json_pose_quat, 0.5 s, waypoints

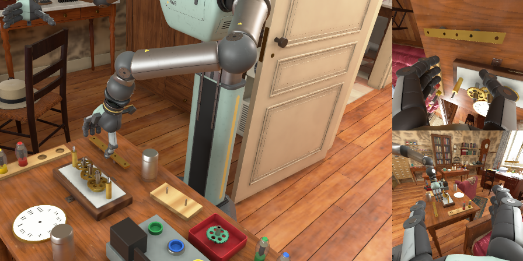R 536 -347 358, 41 91 -7, 91 -40 8, 126, tips 0 -75 145, 23 74 147, 0 74 147, -23 74 147. L 548 96 102, 10 -36 -93, 6 93 -35, 78, tips 0 53 145, 23 -43 147, 0 -42 147, -23 -42 147. Base. Camera 1090 978 791, -64 -57 -52, -71 70 10
{"right": {"position": [0.536, -0.347, 0.358], "rotation": [0.346, -0.597, -0.423, -0.588], "gripper": 0.126, "thumb": [0.000, -0.075, 0.145], "index": [0.023, 0.074, 0.147], "middle": [0.000, 0.074, 0.147], "ring": [-0.023, 0.074, 0.147]}, "left": {"position": [0.548, 0.096, 0.102], "rotation": [0.054, 0.021, 0.982, -0.181], "gripper": 0.078, "thumb": [0.000, 0.053, 0.145], "index": [0.023, -0.043, 0.147], "middle": [0.000, -0.042, 0.147], "ring": [-0.023, -0.042, 0.147]}, "base": [0.000, 0.000, 0.000]}

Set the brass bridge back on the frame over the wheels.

{"right": {"rotation": [0.346, -0.597, -0.423, -0.587]}, "left": {"position": [0.512, 0.073, 0.077], "rotation": [0.045, 0.492, 0.868, -0.054], "gripper": 0.048, "thumb": [0.000, 0.036, 0.145], "index": [0.023, -0.028, 0.147], "middle": [0.000, -0.027, 0.147], "ring": [-0.023, -0.027, 0.147]}, "base": [0.000, 0.001, 0.000]}
